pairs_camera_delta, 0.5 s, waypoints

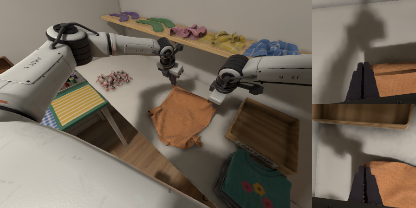R 302 2 529, 29 41 87, -63 76 -15, 3. L 111 -132 645, 30 35 89, 76 47 -44, 2. Base. Head 24 49. Camera 1281, 0 -65 -76

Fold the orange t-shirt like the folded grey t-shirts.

R: position x=+28 y=+8 z=+53 rotation rx=+2.2 ry=+1.6 rz=-1.3 grip=-2 | L: position x=+27 y=+8 z=+53 rotation rx=+1.2 ry=+0.7 rz=-0.5 grip=-2 | base forward=+0 left=+0 turn_left=+0.0
